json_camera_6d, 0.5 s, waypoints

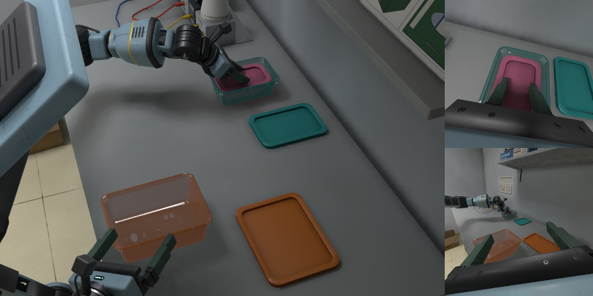R -139 153 954, 39 -60 70, 88 1 -48, 110. L 53 -207 1606, 69 31 66, 34 66 -67, 44. Camera 1842, 0 -71 -70
{"right": {"position": [-0.139, 0.153, 0.954], "rotation": [-0.277, -0.803, -0.528, 0.879, 0.010, -0.476], "gripper": 0.110}, "left": {"position": [0.053, -0.207, 1.606], "rotation": [0.642, -0.683, -0.348, 0.343, 0.662, -0.666], "gripper": 0.044}}

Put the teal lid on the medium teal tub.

{"right": {"position": [-0.139, 0.153, 0.953], "rotation": [-0.277, -0.803, -0.528, 0.879, 0.010, -0.476], "gripper": 0.110}, "left": {"position": [0.078, -0.200, 1.552], "rotation": [0.626, -0.689, -0.364, 0.343, 0.663, -0.666], "gripper": 0.066}}
